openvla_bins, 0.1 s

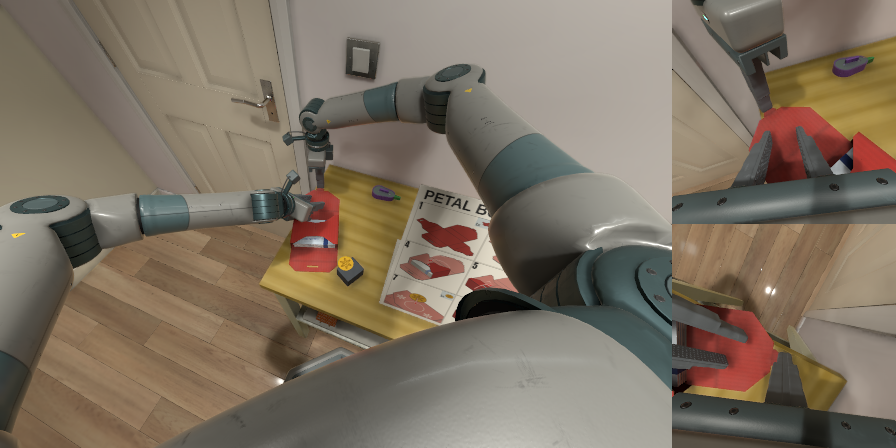R -54 -139 880, 0 56 83, 4 -83 56, 0. L -70 -72 827, 39 -12 91, 84 45 -30, 41. Base. Head -22 55. Camera 660, 0 -56 -83

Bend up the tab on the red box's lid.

128 128 128 126 127 127 0 128 128 128 128 128 128 82 128 128 128 128 128
